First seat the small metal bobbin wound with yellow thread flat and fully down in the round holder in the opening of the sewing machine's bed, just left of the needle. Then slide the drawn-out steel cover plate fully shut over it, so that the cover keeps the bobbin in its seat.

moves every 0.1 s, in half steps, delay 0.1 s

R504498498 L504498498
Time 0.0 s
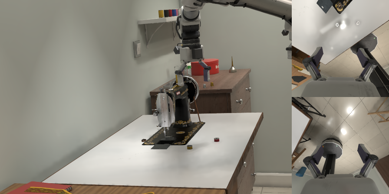C509 R677565823500600500590500544096e707471762 L539563682500600500590500544096e548480609

L500506498502508498500
L494516501504520496489
L488530503507532491500
R502500500 L486538505509540489487
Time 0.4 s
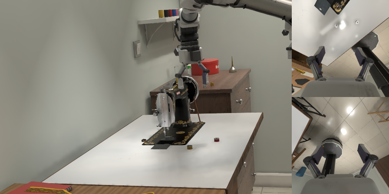C509 R677565823500600500590500544096e707471762 L538566682503600501593497536085e548482609

R502500500 L484546503513548489500
L482548504515552491488
L482550502517554490500
L484550501519552492489
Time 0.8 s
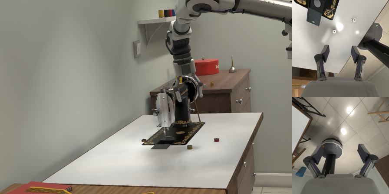C509 R677565823500600500590500544096e707471762 L535575684512599507599488506065e546487610

L484552499522552494500
L484552497524552496489
L484552495526554500500
L485554493526552502496
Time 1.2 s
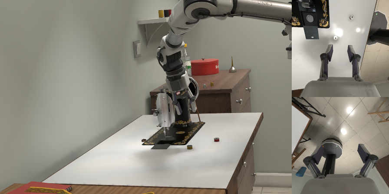C509 R677565823500600500590500544096e707471762 L530588684523596516592485463043e544492613

L489556493526548504500
L493558495525544506500
L500556496521534506500
L504550500512520505500
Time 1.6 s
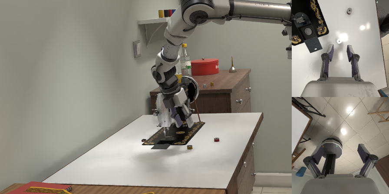C509 R677565823500600500590500544096e707471762 L528600683528593525575496434040e542496618

L506542501506510503500
L506528501
L506516499
hold
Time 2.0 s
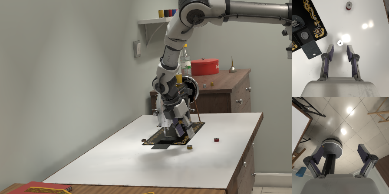C509 R677565824500600500590500544096e707471762 L528609684528592527570500428040e541497626

hold
hold
hold
hold
L506492497
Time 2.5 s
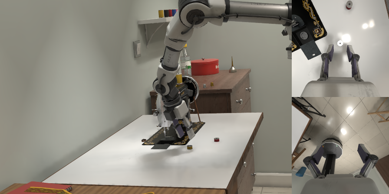C509 R677565823500600500590500544096e707471762 L528609684528592527570500429040e540497627

L508490497
hold
hold
hold
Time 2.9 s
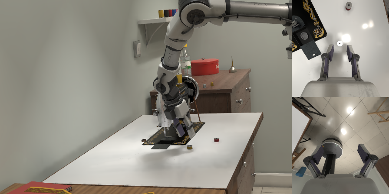C509 R677565823500600500590500544096e707471762 L529608684528592527570500429040e541497626

L511512505
L515526511
L517534512
L513532511
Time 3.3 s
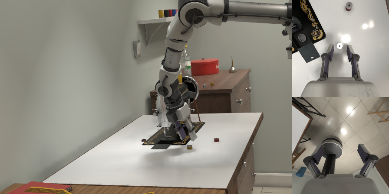C509 R677565823500600500590500544096e707471762 L531612686528592527570500429040e540497631

L509524505
L506516501
L504508498502498502500
hold
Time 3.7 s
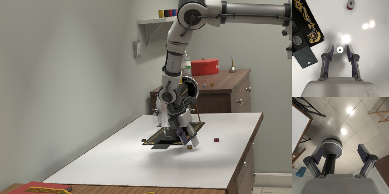C509 R677565823500600500590500544096e707471762 L532618687528592527570500429040e540499639

hold
L504494500500500500475
hold
hold
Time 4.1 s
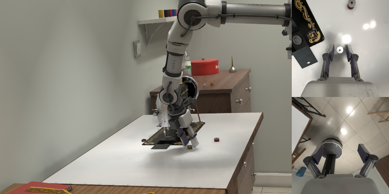C509 R677565823500600500590500544096e707471762 L532618687527592528571500429027e540499639

hold
hold
hold
L496480502500494500500
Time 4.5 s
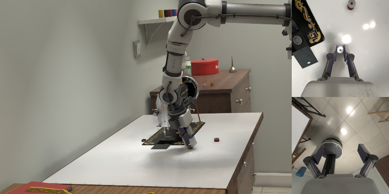C509 R677565823500600500590500544096e707471762 L532618687527592528571500429019e540499639

L489464511500488500500
L475456530500478500500
L460460548500470500500
L450472563500464500500
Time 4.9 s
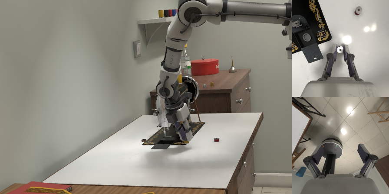C509 R677565823500600500590500544096e707471762 L528612691524592531578500438019e541497637

L444486569500462500500
L444496571500462502500
L448504571502462502500
L460510564502470502500
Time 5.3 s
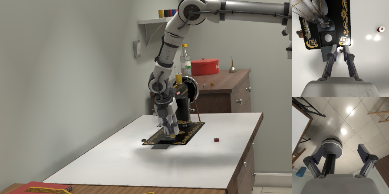C509 R677565824500600500590500544096e707471762 L516610706516592535592499460019e543496652

L471514555502476502500
L486514539
L496512526
L501506512
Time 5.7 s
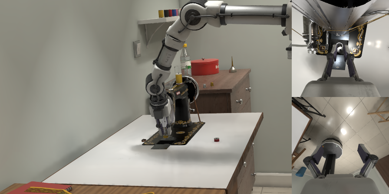C509 R677565823500600500590500544096e707471762 L510613716511592538596500473019e545501664

hold
hold
L504498498
hold
hold
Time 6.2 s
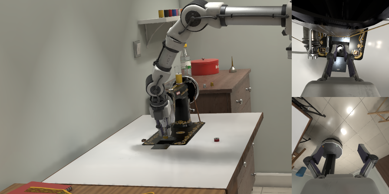C509 R677565823500600500590500544096e708471762 L510614717511592538596500473019e546503666

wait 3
L502496500
L502498500
L502504498
L502508496
L502508498
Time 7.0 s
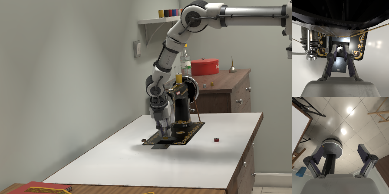C509 R677565823500600500590500544096e707471762 L510615717511592538596500473019e546503667

L502508500
L502508500
L504508498
L504508498
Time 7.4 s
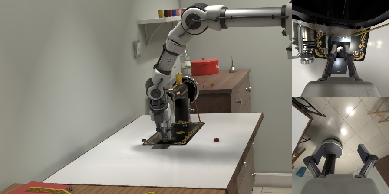C509 R677565823500600500590500544096e707471762 L510617717511592538596500473019e546506668

L504508498
L502510498
L502508498
L502506500
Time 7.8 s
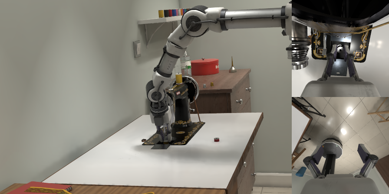C509 R677565823500600500590500544096e708471762 L510620717511592538596500473019e546508669

L502504500
L502504498
L504502498
L504500498
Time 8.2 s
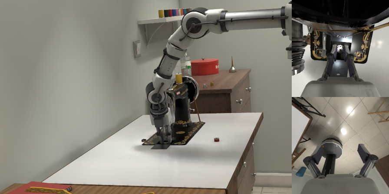C509 R677565823500600500590500544096e708471762 L510621717511592538596500473019e547509669

L504496500
hold
hold
L502498498
hold
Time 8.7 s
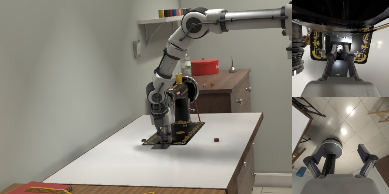C509 R677565823500600500590500544096e707471762 L510621717511592538596500473019e547509670

hold
L502496500500498500510
L502496500500498500506
hold
L504498498
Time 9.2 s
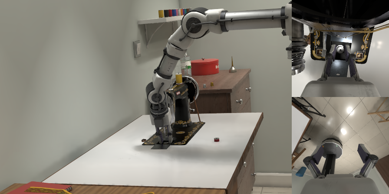C509 R677565823500600500590500544096e707471762 L510621717510592538596500474025e547509669

L504494498
L504484498
L499474494
L496464480
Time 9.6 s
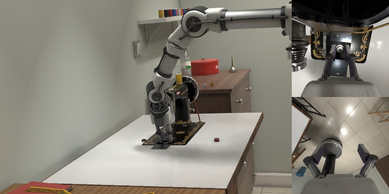C509 R677565823500600500590500544096e707471762 L510619717510592538596500474025e546508669

L490464461500500500484
L482472437
L479488426500502500479
L479506428
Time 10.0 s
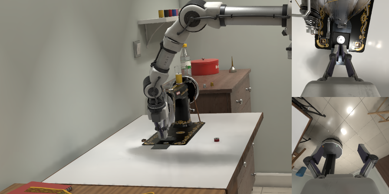C509 R677565823500600500590500544096e708471762 L507614708510592538596500474004e544503660

L485518443498500500500
L491526465
L497524484
L501520492
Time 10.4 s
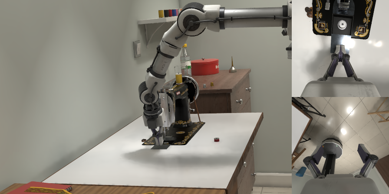C509 R677565823500600500590500544096e708471762 L504618698510592538596500473000e541505652

L504512498
hold
L502504498
hold
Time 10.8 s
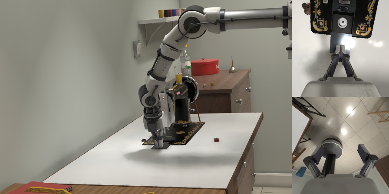C509 R677565823500600500590500544096e707471762 L504620698510592538596500473000e541508654

hold
L505502506
L507502515
L513502527
L515502535
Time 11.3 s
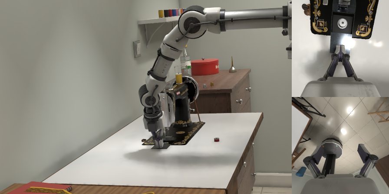C509 R677565823500600500590500544096e707471762 L504620699510592538596500473000e542508655

L516502541
L516502541
L515502537
L513502529
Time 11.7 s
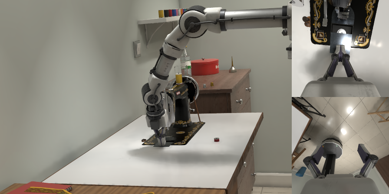C509 R677565823500600500590500544096e707471762 L507620706510592537596500473000e543508661

L510502523
L508502519
hold
L505502506
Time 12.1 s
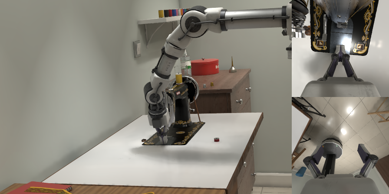C509 R677565823500600500590500544096e707471762 L508620711510592537596500473000e545508665

hold
hold
L504496504
L502486504
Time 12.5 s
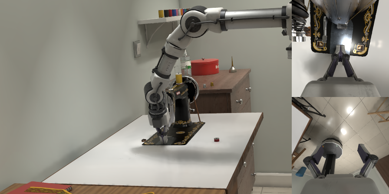C509 R677565823500600500590500544096e707471762 L508620712510592537596500473000e545508665

L502472500
L501456494500500500538
L501442486
L498436480500500500540
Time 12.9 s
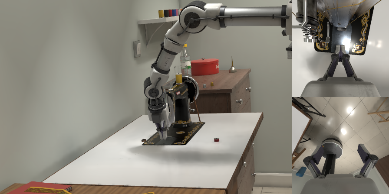C509 R677565824500600500590500544096e708471762 L508614712510592537596500473003e544504663

L493438472500500500540
L491444465500500500540
L491454465500500500540
L493466470500500498534
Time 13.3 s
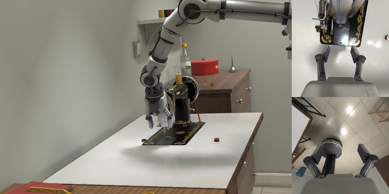C509 R677565823500600500590500544096e707471762 L506602706510592538596501474073e543495651

L498480480
L501492492
hold
hold
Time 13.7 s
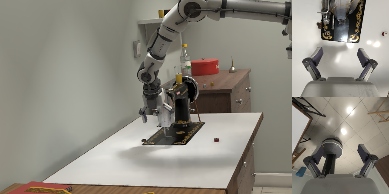C509 R677565823500600500590500544096e708471762 L505599703511592538596500474096e542493645

hold
L504496498
hold
hold
hold
